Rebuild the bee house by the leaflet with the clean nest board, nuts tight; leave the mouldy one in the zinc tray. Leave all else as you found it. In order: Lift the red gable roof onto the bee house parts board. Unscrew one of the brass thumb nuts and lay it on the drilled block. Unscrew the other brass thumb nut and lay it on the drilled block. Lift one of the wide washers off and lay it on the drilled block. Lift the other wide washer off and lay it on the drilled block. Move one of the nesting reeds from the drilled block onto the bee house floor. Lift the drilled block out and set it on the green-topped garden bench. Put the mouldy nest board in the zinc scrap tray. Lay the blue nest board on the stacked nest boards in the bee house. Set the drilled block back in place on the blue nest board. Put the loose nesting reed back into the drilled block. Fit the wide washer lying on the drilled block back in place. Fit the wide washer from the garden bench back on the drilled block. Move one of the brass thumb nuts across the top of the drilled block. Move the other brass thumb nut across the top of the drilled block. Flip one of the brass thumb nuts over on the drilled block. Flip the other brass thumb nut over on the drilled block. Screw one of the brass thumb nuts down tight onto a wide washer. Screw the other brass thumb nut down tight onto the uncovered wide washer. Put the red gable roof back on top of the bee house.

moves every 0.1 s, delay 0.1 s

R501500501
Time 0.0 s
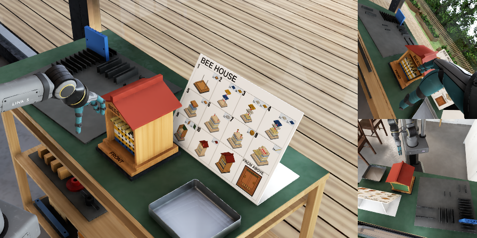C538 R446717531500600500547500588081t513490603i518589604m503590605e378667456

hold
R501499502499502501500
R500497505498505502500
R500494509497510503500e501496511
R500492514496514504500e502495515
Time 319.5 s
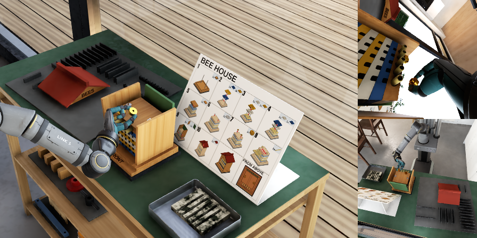C538 R471734563576505564443458571010t512524604i513554605m506538552e386699513

R500509500474498477500
R501511500481499483500
R500509500489500490500
R500505500495500496500
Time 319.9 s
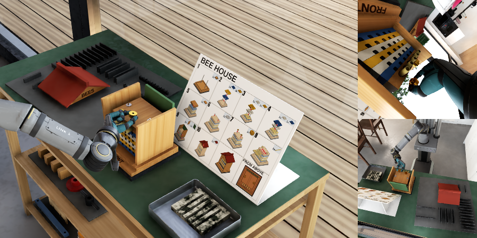C538 R472737563576503565435497576010t513524604i513554605m506538552e384698515

hold
hold
hold
R501502500
R501505500
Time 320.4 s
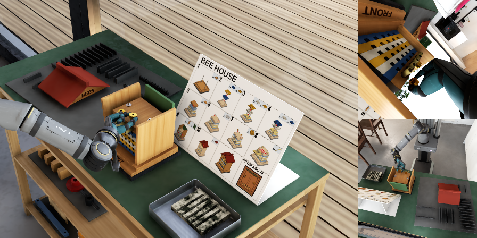C538 R472738563576504564435500576010t513524604i513554605m506538552e383698516

R501507500
R500507500
R500505500
R500503499
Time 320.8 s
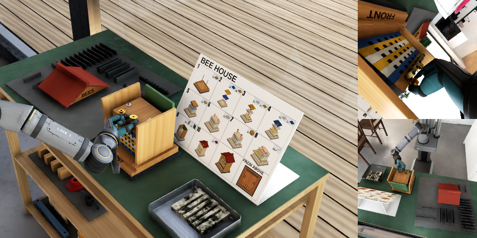C538 R472741563576504564435500576010t513524604i513554605m506538552e384700516

R500502499
Rt502512497i502489497
R500500500t501504499i501496499
Rt500499500i500501500
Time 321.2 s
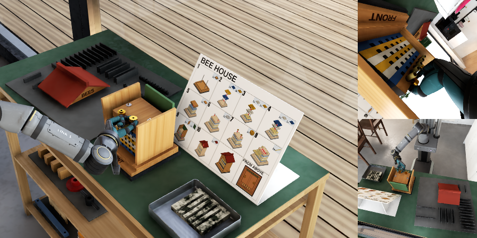C538 R472741563576504564435500576010t513524604i513554605m506538552e384700516

Rt500499500i500501500
Rt500498500i500502500
Rt500498500i500502500
Rt500494500i500506500m500500502
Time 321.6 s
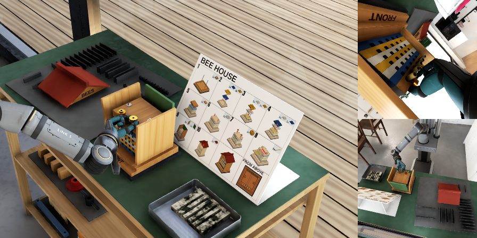C538 R472741563576504564435500576013t513521604i513557605m506538552e384700516

Ri500506500m500499505
Rm500498506
Rm500499506
R499499498m499500505
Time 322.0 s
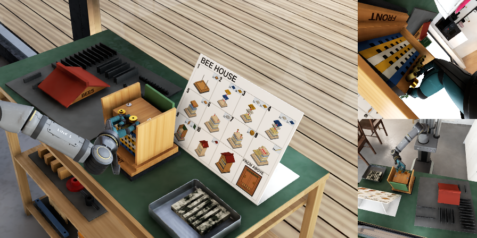C538 R472741563576504564435500576020t512516604i513562605m506536558e384700516

R491498492
R481496487499500501500
R472496492m500500501
R467496504498500502500e477479506
